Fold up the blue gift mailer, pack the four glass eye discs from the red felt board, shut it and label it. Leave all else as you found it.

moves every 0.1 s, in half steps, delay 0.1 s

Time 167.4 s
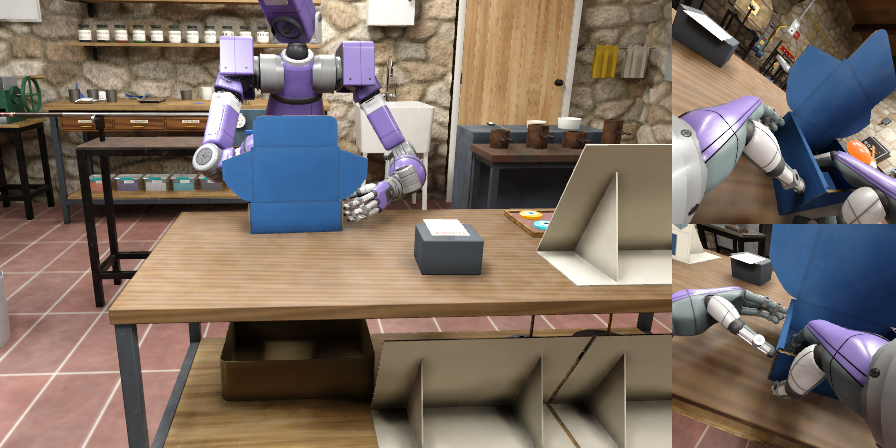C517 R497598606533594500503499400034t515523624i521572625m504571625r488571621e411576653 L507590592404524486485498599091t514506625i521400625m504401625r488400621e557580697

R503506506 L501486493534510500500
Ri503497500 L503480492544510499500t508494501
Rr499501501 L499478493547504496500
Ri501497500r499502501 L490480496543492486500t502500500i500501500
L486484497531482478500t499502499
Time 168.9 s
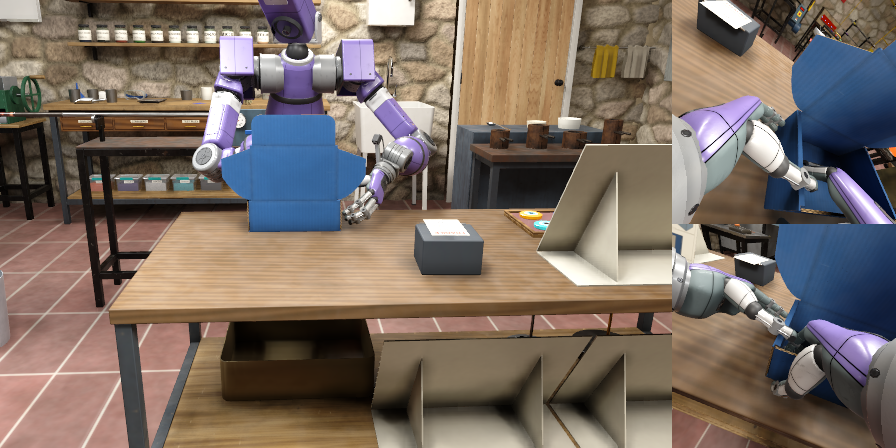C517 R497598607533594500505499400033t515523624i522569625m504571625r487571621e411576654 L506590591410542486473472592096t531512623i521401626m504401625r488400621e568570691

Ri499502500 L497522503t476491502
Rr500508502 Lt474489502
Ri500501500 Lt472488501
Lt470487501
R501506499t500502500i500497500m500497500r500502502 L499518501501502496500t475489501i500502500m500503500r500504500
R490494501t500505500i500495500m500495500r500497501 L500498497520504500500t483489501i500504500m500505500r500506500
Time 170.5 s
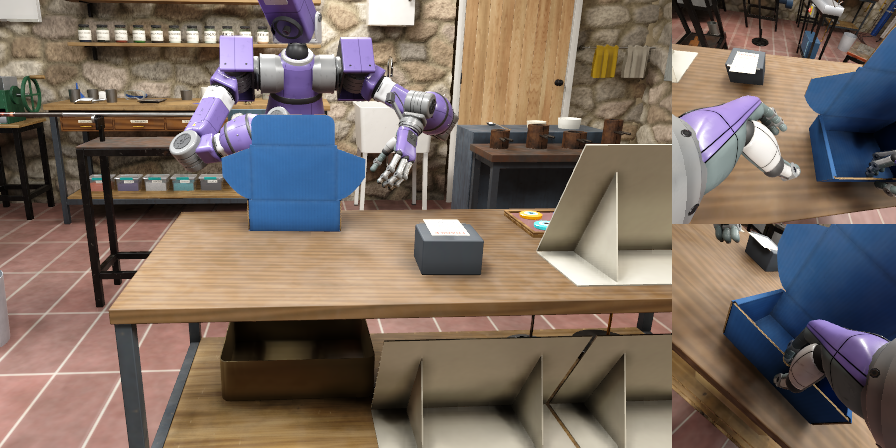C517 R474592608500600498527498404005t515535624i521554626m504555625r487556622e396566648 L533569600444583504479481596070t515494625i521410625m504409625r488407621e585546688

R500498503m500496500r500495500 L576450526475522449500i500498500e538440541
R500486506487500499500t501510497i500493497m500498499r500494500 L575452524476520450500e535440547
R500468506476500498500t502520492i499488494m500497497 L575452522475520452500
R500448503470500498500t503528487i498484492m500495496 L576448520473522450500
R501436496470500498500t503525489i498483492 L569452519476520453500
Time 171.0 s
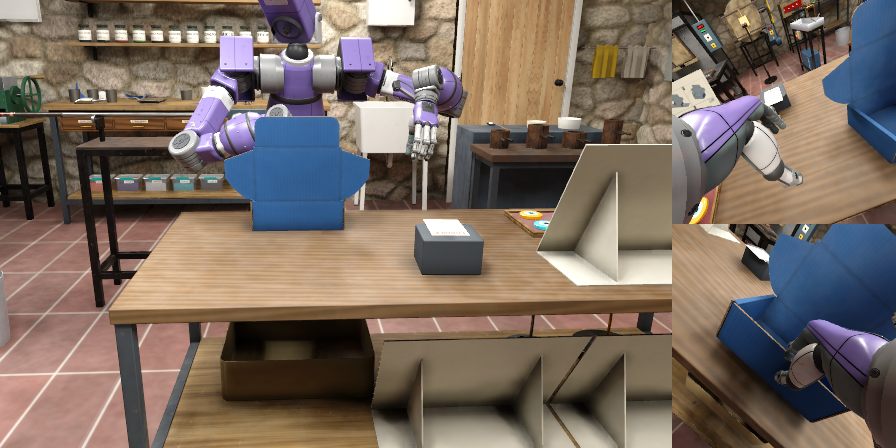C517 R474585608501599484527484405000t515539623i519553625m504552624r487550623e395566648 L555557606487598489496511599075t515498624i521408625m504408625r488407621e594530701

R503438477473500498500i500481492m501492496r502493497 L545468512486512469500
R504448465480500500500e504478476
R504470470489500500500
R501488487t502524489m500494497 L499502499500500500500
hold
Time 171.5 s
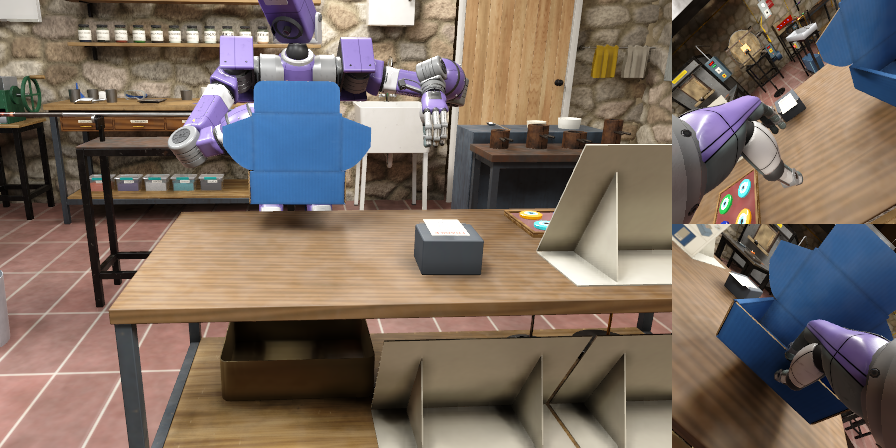C517 R475574602502595469527470408000t516539624i520552626m504550624r488547622e396563644 L562553607500599483504517598075t515498624i521408625m504408625r488407621e595525705

R499500501
L500500500
hold
hold
B500503500
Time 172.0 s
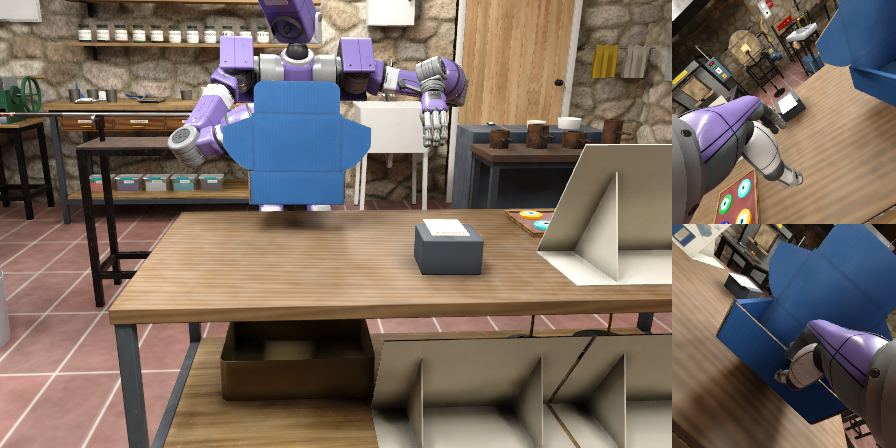C517 R475574602502595469527470409000t516539624i520552626m504550624r488547622e396563644 L562553607500599483504517598075t515498624i521408625m504408625r488407621e595525705

B501506499
B501510499
B501513499
Rt500524489r500497498 B501515498
B502518498
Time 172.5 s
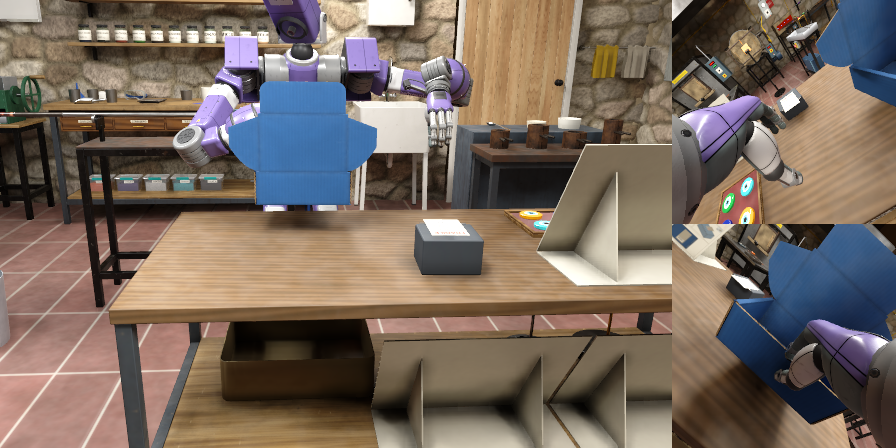C517 R480574603502595469527470408000t516539624i520552626m504550624r488547622e401563644 L566553607500599483504517598075t515498624i521408625m504408625r488407621e601525705

B502521498
B502524497
B502527497
B503528497
B503531497
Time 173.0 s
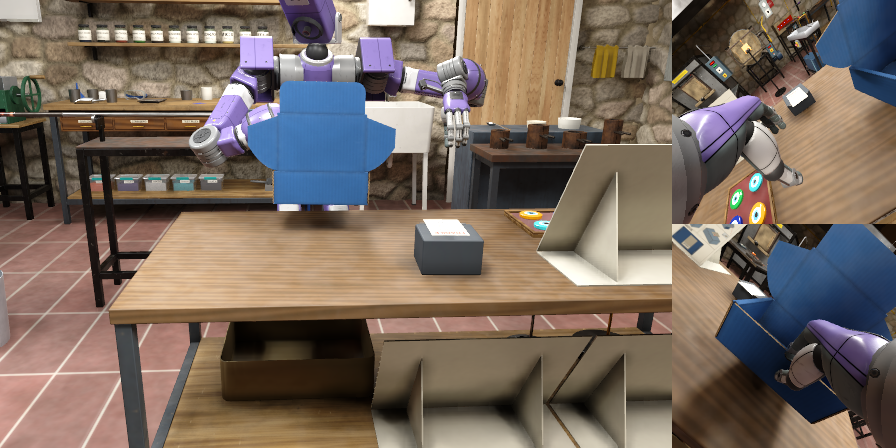C517 R490574603501595469526470408000t516539624i520552626m504550624r487547622e411563645 L577553607499599483505517598075t515498624i521408625m504408625r488407621e610526705

B503533496
B503535496
B504536496
B504537496
B504539496
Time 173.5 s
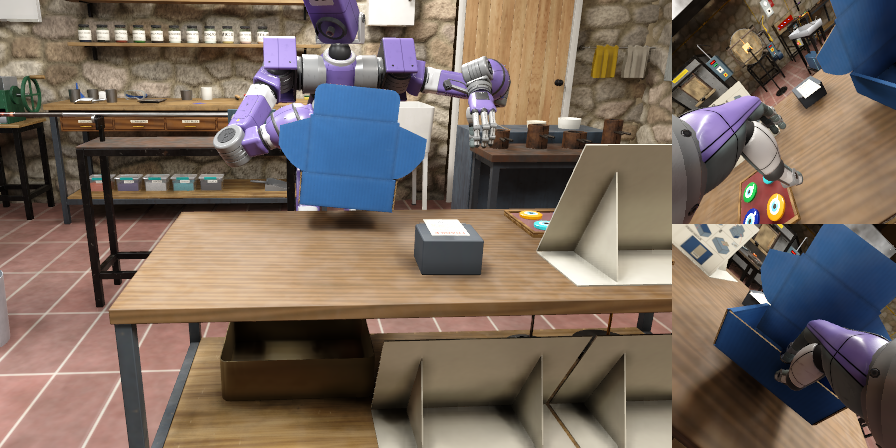C517 R509574603501595469524470408000t516539623i520553626m504550624r487547621e431563647 L595553606499599483506517598075t515498624i521408625m504408625r488407621e632525703

B504539496
L501500501 B504540495
B503540495
Rt499523490i499481491 B503540495
B504539496
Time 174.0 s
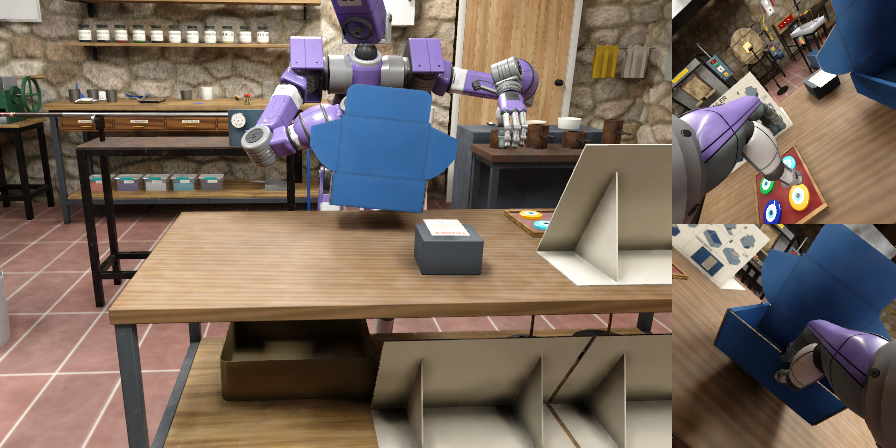C517 R528574604500595469523470407000t516539623i520553626m504550624r487547621e452563649 L615553605499599483508517598075t515498624i521408625m504408625r488407621e653525701

B504539496
B504539496
B504538496
B503536496
B503534496
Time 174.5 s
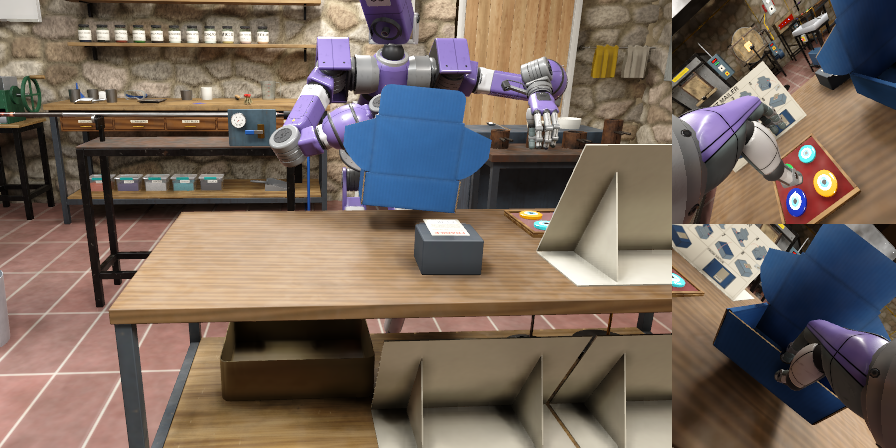C517 R547574603500595469521470407000t516539624i520552626m504550624r487547622e471563650 L634553603498599483510517598075t515498624i521408625m504408625r488407621e673525699

B503533496
B503531497
B503529497
B503526497
B502524497
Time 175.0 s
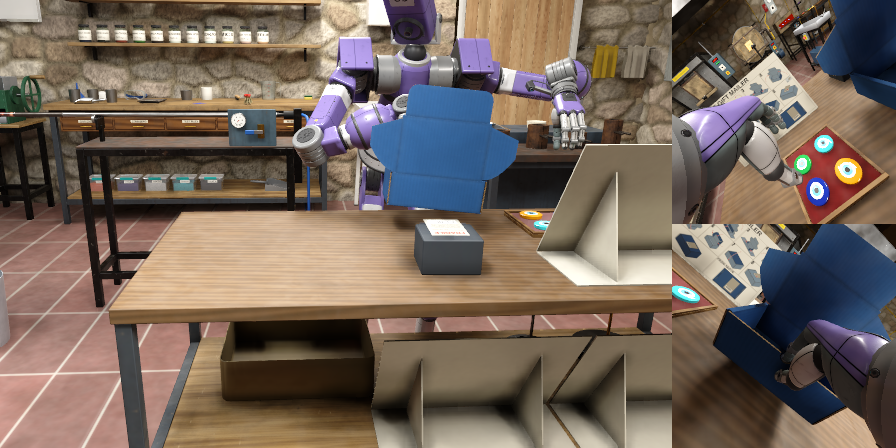C517 R562574603499595469520470407000t516539624i520552626m504550624r487547622e486563650 L649553601498599483511517598075t515498624i521408625m504408625r488407621e689525697

B502522498
Rt498523489 B502519498
B501516498
B501513498
B501510499
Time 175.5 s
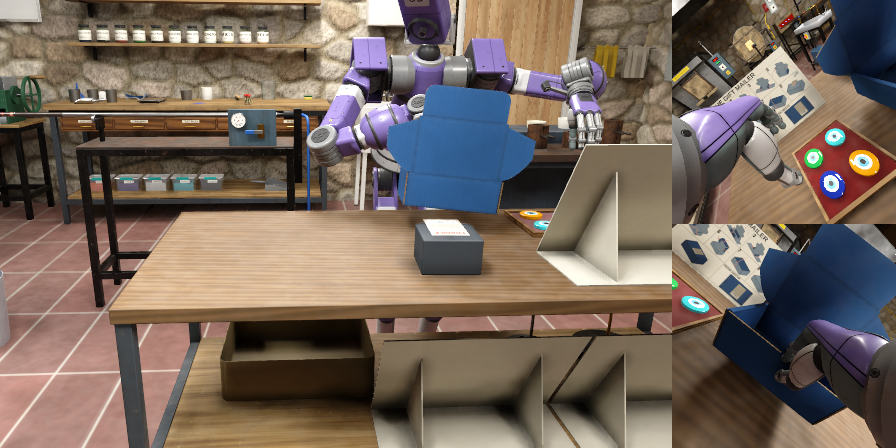C517 R570574603499595469520470407000t516539623i520552626m504550624r487547622e495563651 L657553601498599483512517598075t515498624i521408625m504408625r488407621e699525696

B501507499
hold
hold
hold
hold
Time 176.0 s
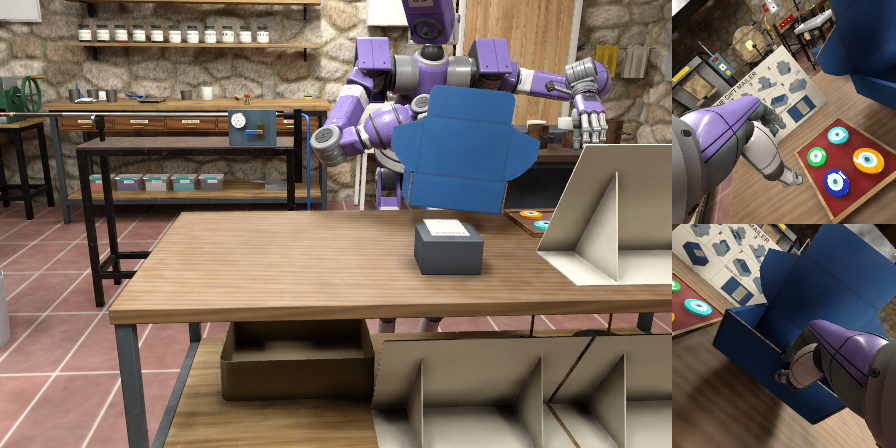C517 R572574603499595469519470407000t516539623i520552626m504550624r487547622e497563651 L659553600498599483512517598075t515498624i521408625m504408625r488407621e700525696

hold
R482532501501492490500t497523490i499481491
R465562501502484482500
R469568503502486484500
R489554503
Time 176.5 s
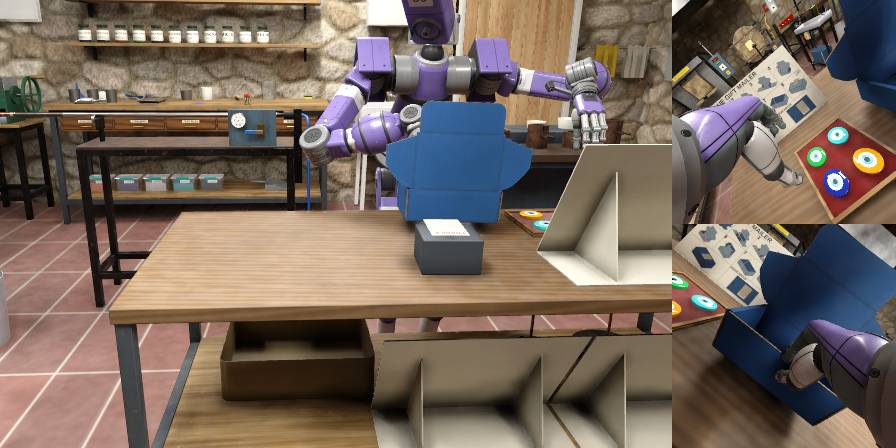C517 R567584603510595471524469408000t515539623i520552626m504550624r487547621e486564660 L658552600498599483512517598075t515498624i521408625m504408625r488407621e700525696

R499542501
R500528500
R500514500
hold
hold
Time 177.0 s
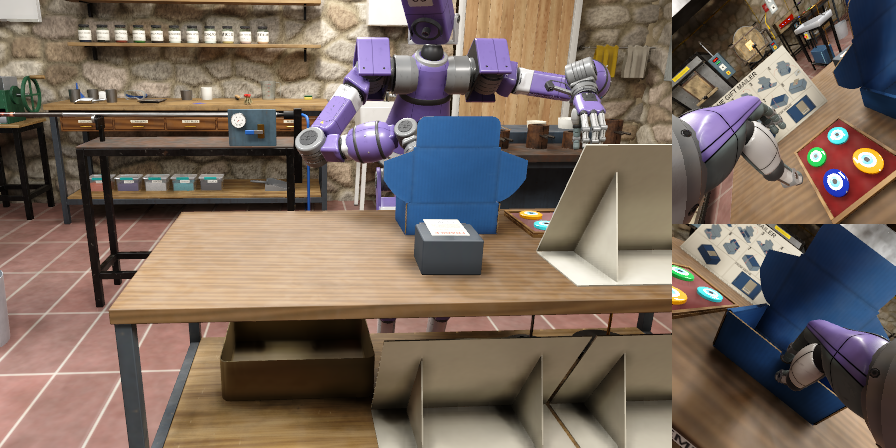C517 R567590603511595471524469408000t515539623i520552626m504550624r487547621e485565663 L659553601498599483512517598075t515498624i521408625m504408625r488407621e700525696

hold
Li500499500
Lt500504500i500496500m501498500r500508500
Lt500509500i501494500m501493500r500528492
Lt500512499i502489499m502488500r501547470
Lt500510499i502493500m502488500r502541453
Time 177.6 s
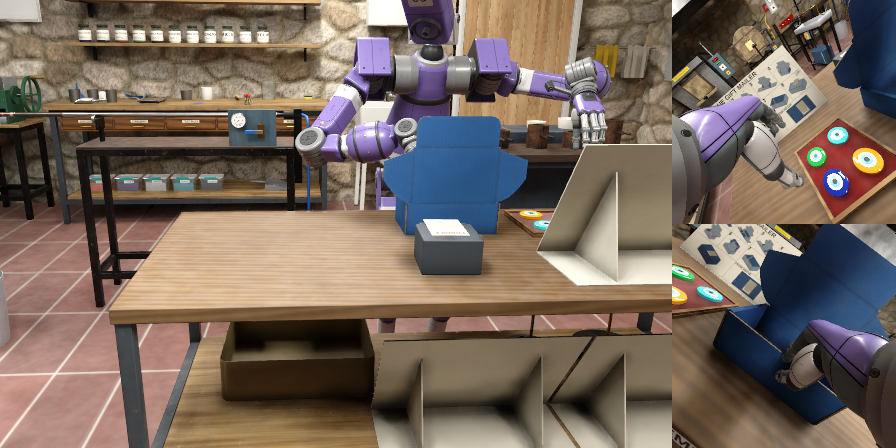C517 R567590603510595471524469408000t515539623i520552626m504550624r487547621e485565663 L659553600498599483512517598086t515505624i522403625m505404625r488427617e700525696

Lr502522456
Li501497500
hold
Lr500500497
Rt498512496i500490496m500497499r501498499 L499516490501510499500t500495501i500507501m500506500
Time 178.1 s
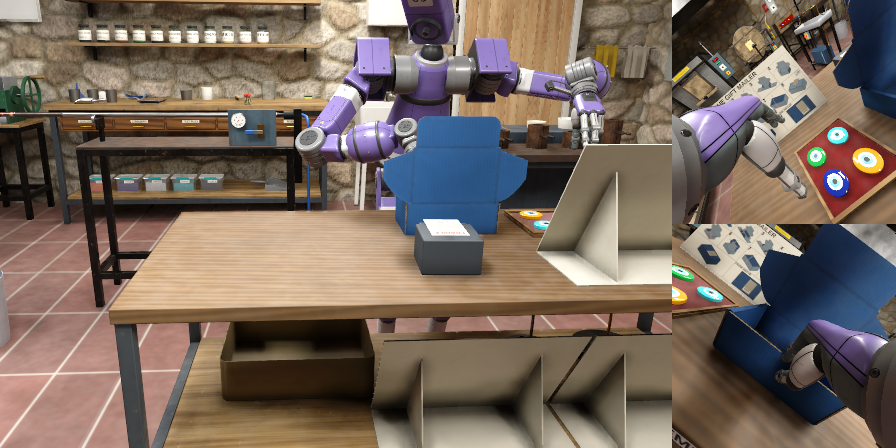C517 R567590603510595471524469408000t515539623i520552626m504550624r487547621e485565663 L659553600498599483512517598096t515512623i524395625m506394625r490460568e700525696

Rt499500500i500499500m500499500r500499500 L496546473506528494500t500489501i500512500m500511500r500500499
Rt500499500i500501500m500501500r500501500 L493570459509542492500t500485501m500512500
R500504500t500498500i500501500m500502500r500502500 L493574456507546490500t500488500m500512500
Ri500502499m500502499r500503500 L495574458507546490500t500495500i500500499m500505500
Rt500498500i500502500m500503500r500503500 L495574458507546490500t500498500i500502500m500501500
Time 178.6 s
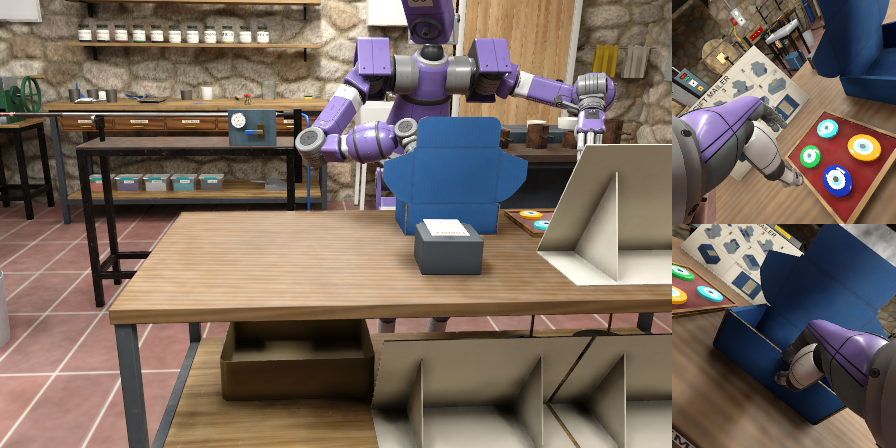C517 R567590603510595471524469408002t515537624i520555626m504552624r487549622e485566663 L657567592500599489542510590073t515496624i524408625m506409625r490460566e695537685

R499478499t500491500i500513500m500510500r500511500e497488486 L492574458507546490500i500503500m500502500
R497436500t500490500i500513499m500513501r500516501e497474472 L492576458507546490500m500502500
R490414501503498500500t500493500i501509499r501513500 L495558466506536492500
R480418500506494500500i501502500r501508500 L497528483
R456438495508490500500 L500506497500504497500
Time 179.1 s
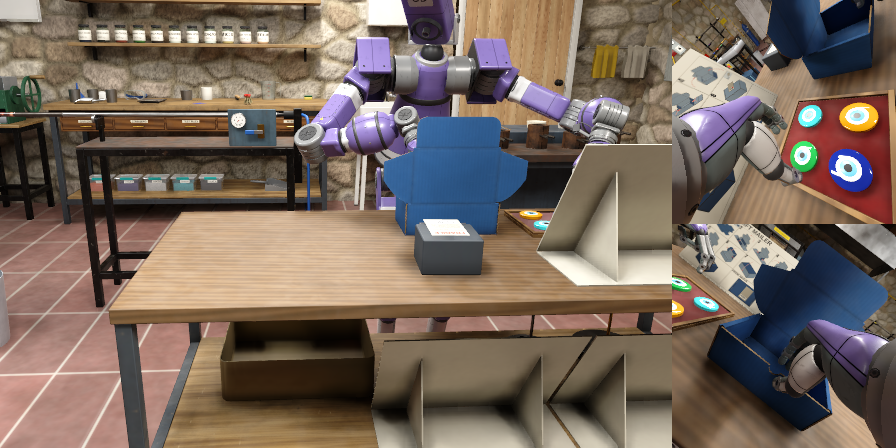C517 R566577603511595472525470408024t515527624i521567625m504565625r487565622e483559658 L656585582504600495572501569070t515496624i524411625m506411625r490460566e686544671

R428456490510488499500i500499500
R408472484511488497500t500500501
R401482480514488497500
R401486480514486497500e428422555
R403486481514486497500e440426553
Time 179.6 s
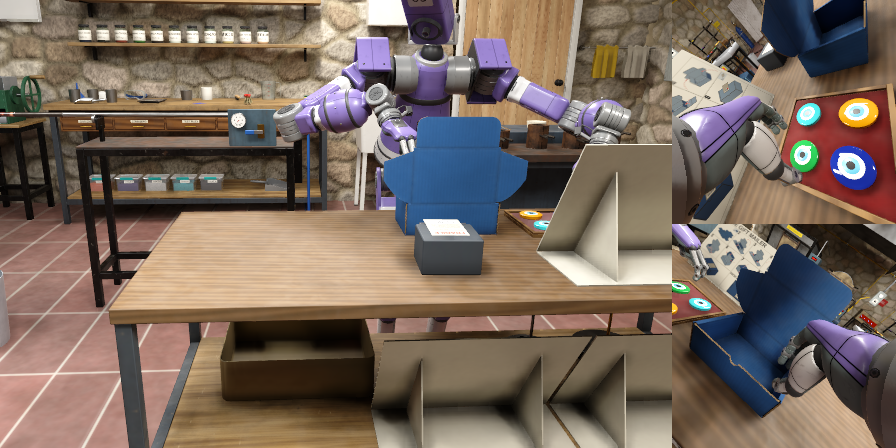C517 R545568600514598484535479409024t515527625i521566625m504566625r488567622e464541668 L656585583505600495573500569070t515496624i524411625m506411625r490460566e686544671

R398488480514484497500e453432549
R398490480514484497500
R401492480514486497500
R404492480514486497500
R424496485511488497500
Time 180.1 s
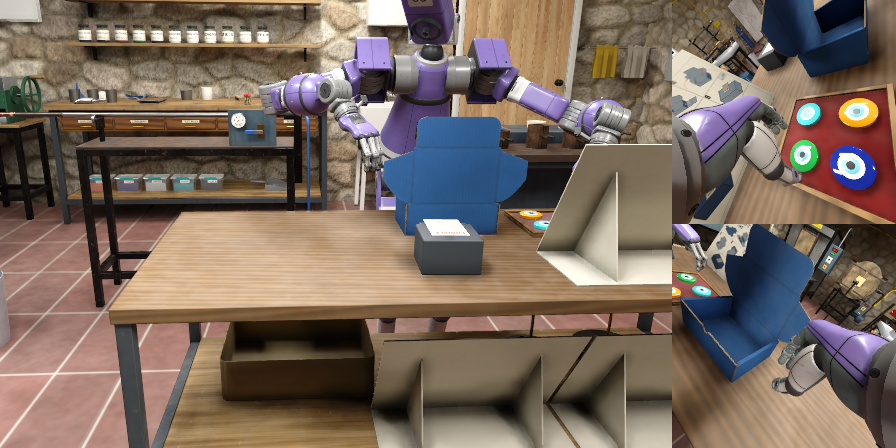C517 R519566595518598498547490412024t515527625i521566625m504566625r488567622e455528678 L656585583505600495572500569070t515496624i524411625m506411625r490460566e686544672

R462498493
R492500500503498500500
hold
hold
L500534500
